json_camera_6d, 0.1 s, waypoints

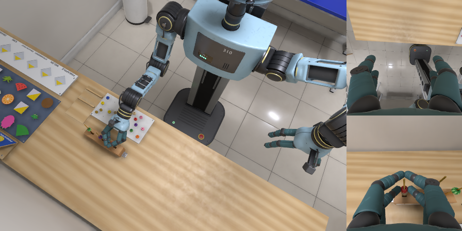R -270 118 946, -46 86 21, -86 -49 14, 0, tips 19 -6 130, 19 7 130, -19 14 131, -19 -15 131. L 349 103 654, -6 37 93, -88 -45 12, 112, tips 19 66 131, 19 -66 131, -19 -66 131, -19 66 131. Base. Camera 1078, 6 -37 -93
{"right": {"position": [-0.270, 0.118, 0.946], "rotation": [-0.226, 0.112, -0.968, -0.858, -0.494, 0.143], "gripper": 0.000, "thumb": [0.019, -0.006, 0.130], "index": [0.019, 0.007, 0.130], "middle": [-0.019, 0.014, 0.131], "ring": [-0.019, -0.015, 0.131]}, "left": {"position": [0.349, 0.103, 0.654], "rotation": [-0.464, 0.812, -0.354, -0.884, -0.452, 0.122], "gripper": 0.112, "thumb": [0.019, 0.066, 0.131], "index": [0.019, -0.066, 0.131], "middle": [-0.019, -0.066, 0.131], "ring": [-0.019, 0.066, 0.131]}, "base": [0.000, 0.000, 0.000]}

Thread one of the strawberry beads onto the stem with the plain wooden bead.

{"right": {"position": [-0.270, 0.118, 0.946], "rotation": [-0.230, 0.112, -0.967, -0.856, -0.495, 0.147], "gripper": 0.000, "thumb": [0.019, -0.004, 0.130], "index": [0.019, 0.004, 0.129], "middle": [-0.019, 0.010, 0.129], "ring": [-0.019, -0.010, 0.129]}, "left": {"position": [0.349, 0.103, 0.654], "rotation": [-0.464, 0.812, -0.354, -0.884, -0.452, 0.121], "gripper": 0.112, "thumb": [0.019, 0.066, 0.131], "index": [0.019, -0.066, 0.131], "middle": [-0.019, -0.066, 0.131], "ring": [-0.019, 0.066, 0.131]}, "base": [0.000, 0.000, 0.000]}
